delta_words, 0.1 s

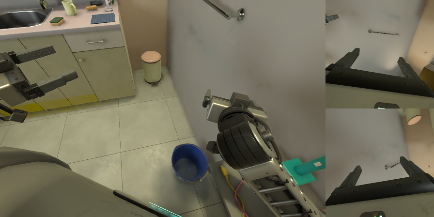R 192 300 266, 32 42 85, -94 0 35, 110. L -247 194 291, 70 7 71, -71 -9 70, 110. Base. Camera 513, 0 79 61, 100 0 0

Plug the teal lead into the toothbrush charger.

R right 0 L right 1 B494501440
